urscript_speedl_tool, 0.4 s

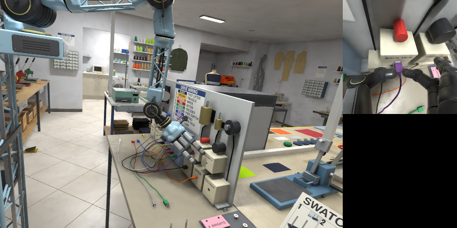R 135 391 878, 71 70 0, 22 -22 -95, 12, tips 0 -19 157, 30 95 176, 0 16 163, -30 105 172. Base. Camera 565, 3 24 97, 99 -11 0

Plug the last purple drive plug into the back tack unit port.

speedl(in_tool([0.010, -0.002, 0.011, 0.00, 0.00, 0.00]), a=5)
rq_move(255)
set_thumb([0.000, 0.000, 0.000])
set_index([0.000, 0.000, 0.000])
set_middle([0.000, 0.001, -0.004])
set_ring([0.000, 0.000, 0.000])
set_base([0.000, 0.000, 0.000])
